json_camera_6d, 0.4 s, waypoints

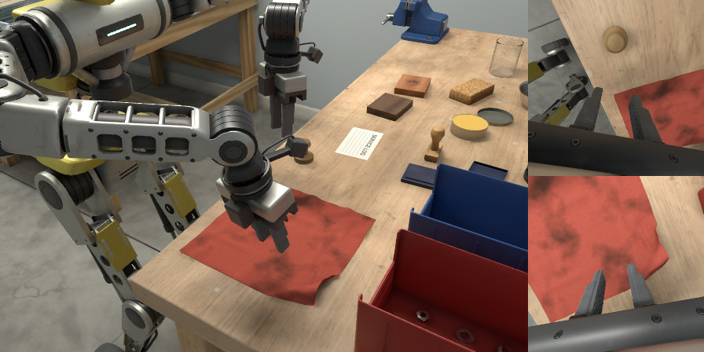R 13 97 718, 26 70 66, 71 33 -63, 31. L 35 -100 936, 0 86 51, 43 46 -78, 37. Camera 569, -3 -81 -58
{"right": {"position": [0.013, 0.097, 0.718], "rotation": [0.659, -0.628, 0.413, 0.706, 0.329, -0.627], "gripper": 0.031}, "left": {"position": [0.035, -0.100, 0.936], "rotation": [0.903, -0.224, 0.367, 0.430, 0.463, -0.775], "gripper": 0.037}}

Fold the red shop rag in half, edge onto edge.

{"right": {"position": [-0.077, 0.073, 0.748], "rotation": [0.591, -0.630, 0.504, 0.789, 0.318, -0.526], "gripper": 0.031}, "left": {"position": [-0.001, -0.061, 0.917], "rotation": [0.702, -0.317, 0.637, 0.711, 0.365, -0.601], "gripper": 0.034}}
